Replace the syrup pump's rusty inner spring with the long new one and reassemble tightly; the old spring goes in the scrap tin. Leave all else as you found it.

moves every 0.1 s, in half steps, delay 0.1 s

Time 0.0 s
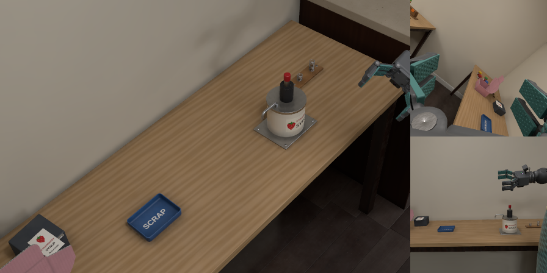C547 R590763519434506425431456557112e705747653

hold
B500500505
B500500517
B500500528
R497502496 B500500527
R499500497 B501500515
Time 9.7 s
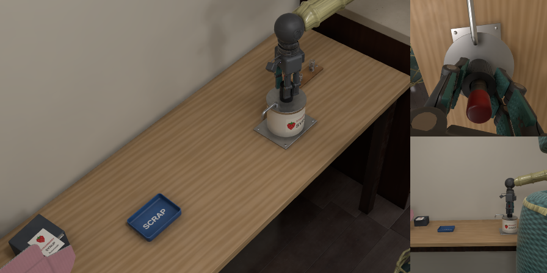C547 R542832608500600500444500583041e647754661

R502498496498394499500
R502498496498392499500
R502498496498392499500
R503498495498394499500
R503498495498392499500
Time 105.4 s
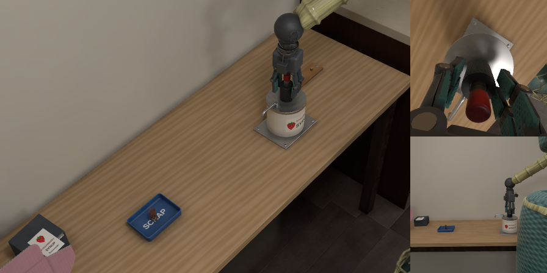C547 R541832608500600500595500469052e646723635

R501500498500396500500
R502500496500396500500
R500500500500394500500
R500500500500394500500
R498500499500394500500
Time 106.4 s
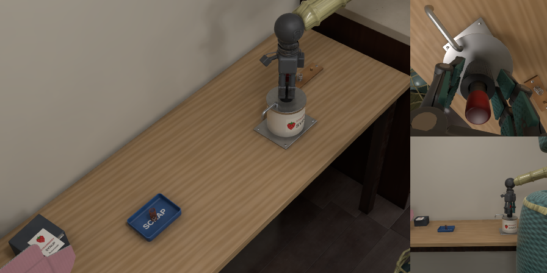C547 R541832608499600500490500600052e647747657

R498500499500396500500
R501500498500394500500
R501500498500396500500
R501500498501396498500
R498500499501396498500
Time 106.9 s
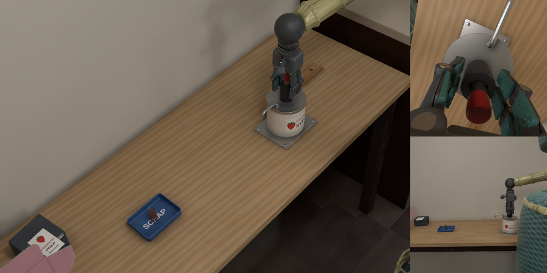C547 R541832608499600500411499546052e647756663

R499500497500394500500
R501498498500394500500
R502500501500396500500
R498500499500396500500
R498500499500396500500
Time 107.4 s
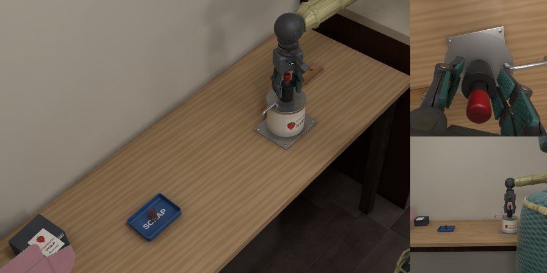C547 R541832608499600500413500452052e646764666

R501500498500394500500
R501500498500402500500
R500498500500438500500
R500500500
hold
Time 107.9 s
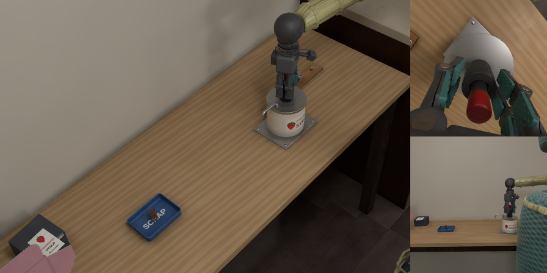C547 R541832608500600500471500404052e645768668

R499500497502500501478
hold
hold
hold
hold
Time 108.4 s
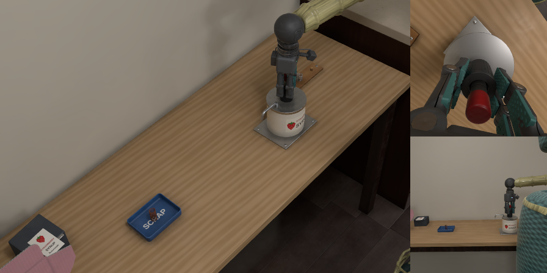C547 R541832608499600501472500404040e645768668

hold
R501500498498544499500
R501500498498586499500
R501502498500602500500
R501502498500602500500e504482493
R501502498498604499500
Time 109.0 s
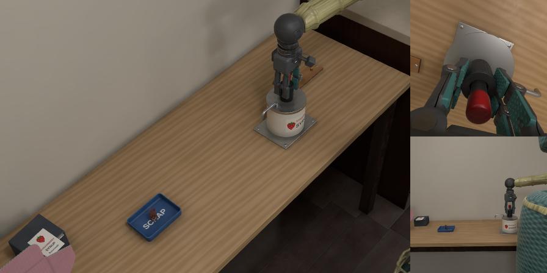C547 R541832608500600501422500438040e646763666

R501502498500604500500
R499502497500602500500
R499502497499602502500
R499502497499604502500
R498502499500606500500
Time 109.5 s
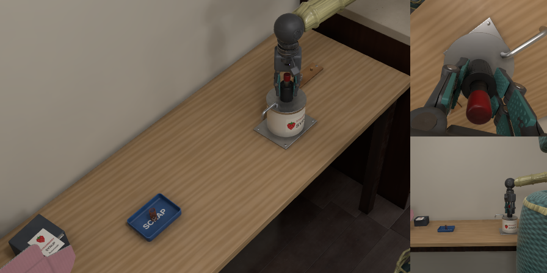C547 R542832608500600500404500529040e647756662

R498502499500610500500
R498502499499608502500
R498502499500606500500
R496502500500608500500e499468479
R496502500502608501500
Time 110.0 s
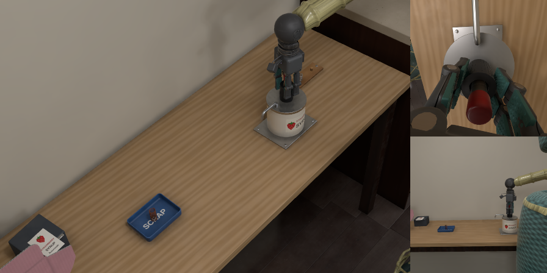C547 R542832608500600500474500596040e647747657

R496502500502608501500
R497502501500608500500
R496502503500610500500
R496502503502610501500
R496502503502608501500
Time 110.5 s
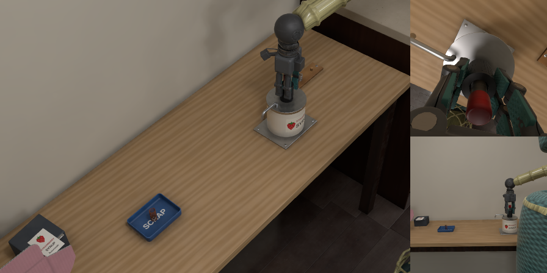C547 R542832607500600500568500573040e647735648

R496502503502608501500
R498502504502608501500
R498502504502590501500
R498502504502558501500
R498502504502536501500
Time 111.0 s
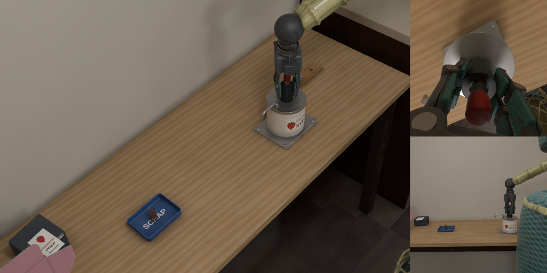C547 R541832607500600500600500491040e646725638

R500502504502528501500
R500502504502522501500
R500502504503520499500
R500502504502516501500
R500502504502510501500
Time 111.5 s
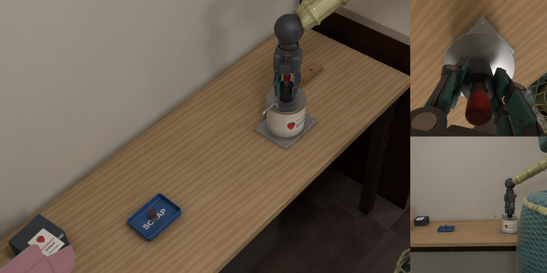C547 R541832607499600500595500469040e646722634

R498502504501506498500
R498502504501506498500
R499502502502506501500
R499502502502506501500
R499502502502506501500
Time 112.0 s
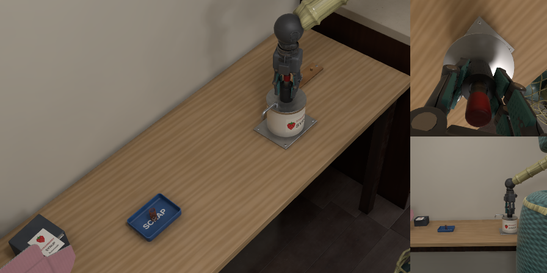C547 R541832607500600500593500464040e646722634

R499502502500508500500
R500500500500500500500
hold
hold
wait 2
R500500500500498500535
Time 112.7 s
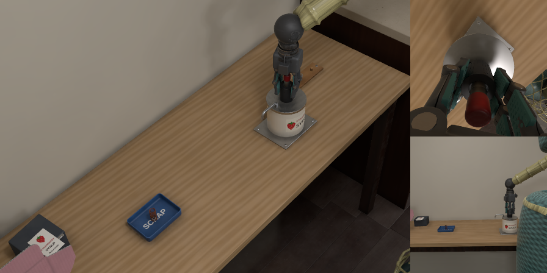C547 R541832607500600500593500462040e646721633

hold
hold
hold
hold
hold
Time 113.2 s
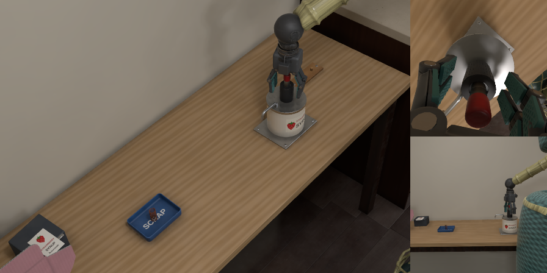C547 R541832608500600500593500463075e646722634

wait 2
R498454499500500500514
R501408498500498500526
R510394494504496502500
R518410491506492505510
R524438492511484510500
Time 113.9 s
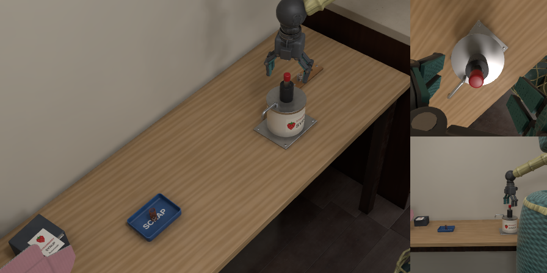C547 R543813607498600502594503466102e655715631

R530462493513474513500
R537472489517470515500
R540474486519470516503
R539476484517470515500
R540476486517470515500e568490507
